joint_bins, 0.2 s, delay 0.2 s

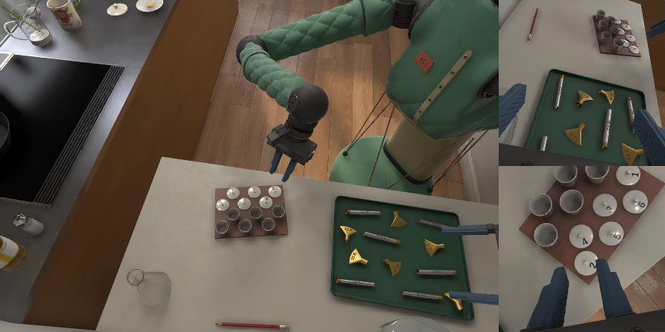R joints 74 21 -61 112 -121 100 52, 739 85 953, 41 20 -89, 43 -90 0, 30. L joints 29 122 -30 132 -34 23 -38, 571 457 1057, 65 -51 -57, -59 -80 4, 110. Torso joints 502. Camera 968 415 1678, -20 -46 -86, -90 44 -3

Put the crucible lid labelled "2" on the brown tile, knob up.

128 128 128 128 129 129 128 69 128 128 128 128 128 128 128 255 128
